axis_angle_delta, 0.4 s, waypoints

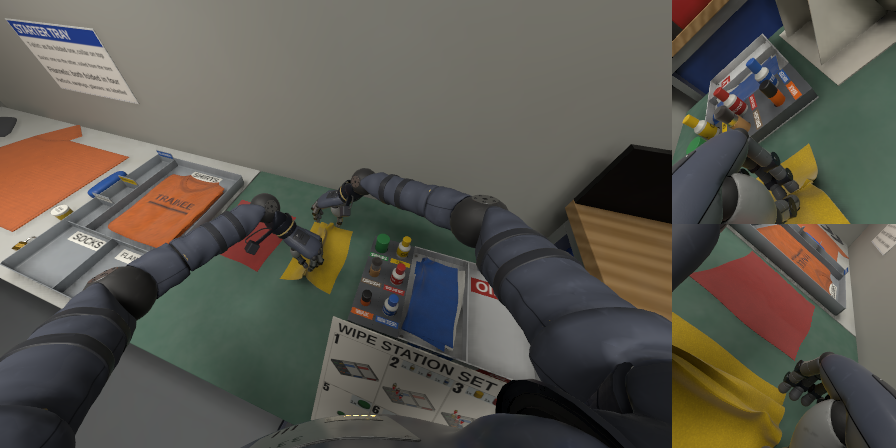R 661 -57 62, 0 1 -100, 48 88 1, 57, tips 15 11 124, 21 83 126, 4 83 125, -13 84 121, -28 86 109. L 495 19 62, -1 -2 -100, 48 88 -2, 0, tips 16 -37 123, 21 -52 125, 4 -52 125, -12 -47 121, -27 -49 109. Base. Head -8 50. Camera 126 -11 687, 64 -9 -77, -14 -99 0

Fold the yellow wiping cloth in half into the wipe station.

right position: 0.3 1.1 -2.0; rotation: -0.82 0.58 0.04 2.0; gripper: 6.5; thumb: 0.0 -0.4 0.0; index: 0.0 0.4 0.0; middle: 0.0 0.4 0.0; ring: 0.0 0.4 0.0; little: 0.0 0.3 0.0
left position: 0.0 0.0 0.0; gripper: 0.0; thumb: 0.1 -0.9 -0.3; index: -0.1 0.7 -0.3; middle: 0.0 0.3 -0.1; ring: 0.0 0.0 0.0; little: 0.0 0.0 0.0
base: 0.0 0.0 0.0
head: 0.1 0.0
